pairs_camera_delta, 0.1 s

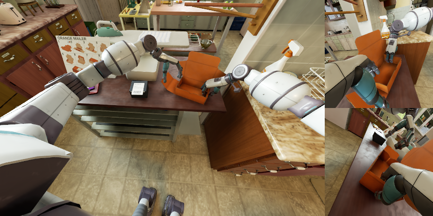R 332 -98 791, 5 52 86, -90 -34 26, 5, tips 22 50 152, 30 75 153, 6 75 153. L 71 -207 736, 17 80 57, -92 34 -19, 87, tips 22 0 155, 30 -108 155, 6 -108 154. Base. Head 18 55. Camera 624, 0 -57 -82

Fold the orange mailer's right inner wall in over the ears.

R: position x=+0 y=+0 z=+0 rotation rx=+0.1 ry=-0.1 rz=+0.0 grip=-5 thumb thumb_x=+0 thumb_y=+5 thumb_z=-1 index index_x=-1 index_y=-8 index_z=-3 middle middle_x=+0 middle_y=-4 middle_z=-2 | L: position x=+14 y=+5 z=-8 rotation rx=+5.0 ry=+2.4 rz=+6.9 grip=-7 thumb thumb_x=+0 thumb_y=-5 thumb_z=-1 index index_x=+0 index_y=+2 index_z=+0 middle middle_x=+0 middle_y=+3 middle_z=+0 | base forward=+0 left=+0 turn_left=+0.0
